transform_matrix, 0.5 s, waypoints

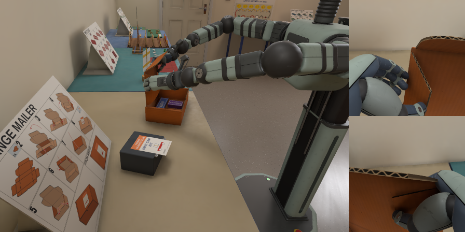R 656 -182 971, 17 83 -53, 98 -18 2, 6, tips 12 32 102, 17 50 104, 3 50 104, -11 58 102. L 662 -11 972, 15 -82 -55, -99 -15 -4, 37, tips 11 -20 104, 14 -76 105, 3 -63 104, -11 -64 103. Base. Camera 649 845 1318, -7 -86 -50, -100 6 4
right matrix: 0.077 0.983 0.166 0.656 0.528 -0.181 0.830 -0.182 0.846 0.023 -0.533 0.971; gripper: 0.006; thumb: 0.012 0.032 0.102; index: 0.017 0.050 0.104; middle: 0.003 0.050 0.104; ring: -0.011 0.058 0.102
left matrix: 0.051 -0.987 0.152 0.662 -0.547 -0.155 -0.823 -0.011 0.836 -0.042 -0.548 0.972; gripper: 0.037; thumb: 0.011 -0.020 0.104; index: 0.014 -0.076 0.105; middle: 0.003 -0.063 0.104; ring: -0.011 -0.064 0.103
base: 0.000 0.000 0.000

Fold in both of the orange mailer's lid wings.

right matrix: 0.072 0.986 0.152 0.658 0.543 -0.167 0.823 -0.172 0.837 0.023 -0.547 0.971; gripper: 0.000; thumb: 0.014 0.043 0.098; index: 0.017 0.042 0.102; middle: 0.003 0.047 0.103; ring: -0.011 0.057 0.102
left matrix: 0.048 -0.992 0.120 0.666 -0.542 -0.127 -0.831 -0.008 0.839 -0.025 -0.543 0.974; gripper: 0.022; thumb: 0.014 -0.029 0.101; index: 0.017 -0.057 0.104; ring: -0.011 -0.063 0.103
